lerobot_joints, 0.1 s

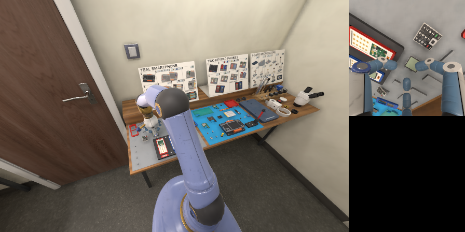R joints -12 32 3 93 -8 62 17, 512 88 36, -11 -13 -99, 99 2 -11, 41, tips 0 -31 132, 23 14 132, -24 14 132. Torso joints 382. Base. Camera 18 124 648, 69 -23 -69, -32 -95 0
{"j1.pos": -11.8, "j2.pos": 32.4, "j3.pos": 3.0, "j4.pos": 93.4, "j5.pos": -8.0, "j6.pos": 62.4, "j7.pos": 17.1, "grip.pos": 29, "thumb_x.pos": 0.0, "thumb_y.pos": -30.5, "thumb_z.pos": 132.4, "index_x.pos": 23.4, "index_y.pos": 13.8, "index_z.pos": 131.7, "middle_x.pos": -23.8, "middle_y.pos": 13.5, "middle_z.pos": 132.0, "t1.pos": 381.9, "forward.pos": 0.0, "left.pos": 0.0, "turn_left.pos": 0.0}

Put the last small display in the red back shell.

{"j1.pos": -13.8, "j2.pos": 35.2, "j3.pos": 2.1, "j4.pos": 89.9, "j5.pos": -9.7, "j6.pos": 66.9, "j7.pos": 19.0, "grip.pos": 30, "thumb_x.pos": 0.0, "thumb_y.pos": -29.0, "thumb_z.pos": 132.5, "index_x.pos": 25.4, "index_y.pos": 14.6, "index_z.pos": 132.7, "middle_x.pos": -25.5, "middle_y.pos": 14.3, "middle_z.pos": 132.6, "t1.pos": 381.9, "forward.pos": 0.0, "left.pos": 0.0, "turn_left.pos": 0.0}
